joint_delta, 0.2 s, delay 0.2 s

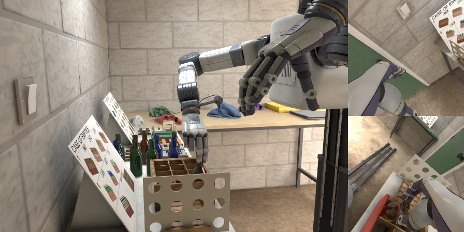R joints 78 40 -104 118 81 -38 -14, 386 -22 156, -1 2 -100, 0 100 2, 31, tips 15 24 125, 24 70 125, 6 70 125, -10 41 61, -22 40 55. L joints 110 112 -85 134 -93 78 -157, 349 430 389, 0 0 -100, -100 0 0, 96, tips 15 12 123, 21 -106 124, 4 -106 125, -13 -107 122, -28 -104 102. Torso joints 796. Base. Camera 580 895 467, -12 -97 -19, -99 13 -2

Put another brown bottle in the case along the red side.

R563545535525606452451499t500500500i500500500m501500500r500500503l501500505 L500501500501499500501500 B500500500
